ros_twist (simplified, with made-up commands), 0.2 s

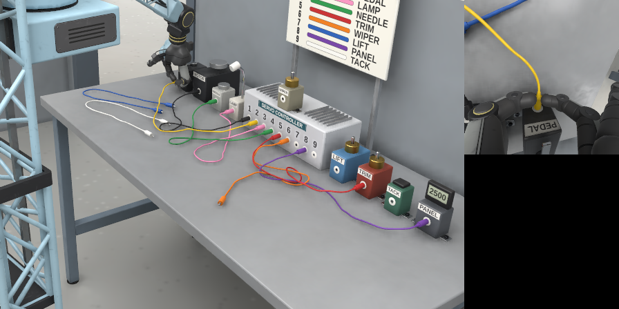R 867 504 36, 14 23 -96, 13 96 25, 6, tips 0 -21 158, 30 125 157, 0 9 159, -30 126 156. Camera -595 -1159 866, 65 61 -45, 70 -72 4

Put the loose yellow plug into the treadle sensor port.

twist: {linear: {x: 0.010, y: 0.001, z: -0.006}, angular: {x: 0.00, y: 0.00, z: 0.00}}
gripper: {position: 0.000}
thumb: {thumb_x: 0.000, thumb_y: 0.000, thumb_z: 0.000}
index: {index_x: 0.000, index_y: 0.000, index_z: 0.000}
middle: {middle_x: 0.000, middle_y: 0.000, middle_z: 0.000}
ring: {ring_x: 0.000, ring_y: 0.000, ring_z: 0.000}
